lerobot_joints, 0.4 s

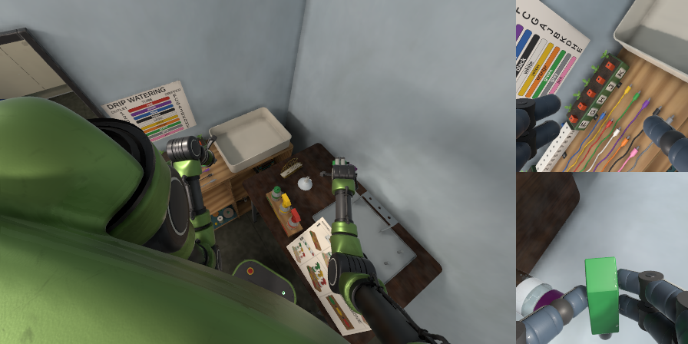R joints -18 21 71 -16 -69 0, 737 -50 290, 88 16 -45, 37 37 85, 17, tips 0 -17 144, 12 17 146, -12 17 147. L joints 41 -10 138 18 -106 45, 398 484 438, 46 63 -62, 15 -75 -65, 66, tips 0 42 145, 12 -41 147, -12 -41 146. Torso joints 828. Base. Camera 93 35 1069, 45 26 -86, 50 -87 0
{"right_j1.pos": -18.3, "right_j2.pos": 20.5, "right_j3.pos": 70.6, "right_j4.pos": -15.5, "right_j5.pos": -68.6, "right_j6.pos": -0.4, "right_grip.pos": 13, "right_thumb_x.pos": 0.0, "right_thumb_y.pos": -16.6, "right_thumb_z.pos": 144.4, "right_index_x.pos": 11.5, "right_index_y.pos": 17.4, "right_index_z.pos": 146.1, "right_middle_x.pos": -11.5, "right_middle_y.pos": 16.7, "right_middle_z.pos": 146.7, "left_j1.pos": 40.8, "left_j2.pos": -10.0, "left_j3.pos": 137.7, "left_j4.pos": 17.5, "left_j5.pos": -105.9, "left_j6.pos": 45.4, "left_grip.pos": 52, "left_thumb_x.pos": 0.0, "left_thumb_y.pos": 42.0, "left_thumb_z.pos": 145.4, "left_index_x.pos": 11.5, "left_index_y.pos": -40.7, "left_index_z.pos": 146.5, "left_middle_x.pos": -11.5, "left_middle_y.pos": -40.9, "left_middle_z.pos": 146.5, "t1.pos": 828.3, "forward.pos": 0.0, "left.pos": 0.0, "turn_left.pos": 0.0}

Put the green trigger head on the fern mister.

{"right_j1.pos": -29.0, "right_j2.pos": 23.9, "right_j3.pos": 67.3, "right_j4.pos": -23.5, "right_j5.pos": -70.9, "right_j6.pos": -31.1, "right_grip.pos": 2, "right_thumb_x.pos": 0.0, "right_thumb_y.pos": 7.4, "right_thumb_z.pos": 133.3, "right_index_x.pos": 11.5, "right_index_y.pos": -3.5, "right_index_z.pos": 137.1, "right_middle_x.pos": -11.5, "right_middle_y.pos": -5.8, "right_middle_z.pos": 137.0, "left_j1.pos": 40.8, "left_j2.pos": -10.0, "left_j3.pos": 137.7, "left_j4.pos": 17.6, "left_j5.pos": -105.9, "left_j6.pos": 45.3, "left_grip.pos": 53, "left_thumb_x.pos": 0.0, "left_thumb_y.pos": 42.8, "left_thumb_z.pos": 145.2, "left_index_x.pos": 11.5, "left_index_y.pos": -40.4, "left_index_z.pos": 146.5, "left_middle_x.pos": -11.5, "left_middle_y.pos": -41.2, "left_middle_z.pos": 146.5, "t1.pos": 828.2, "forward.pos": 0.0, "left.pos": 0.0, "turn_left.pos": 0.0}
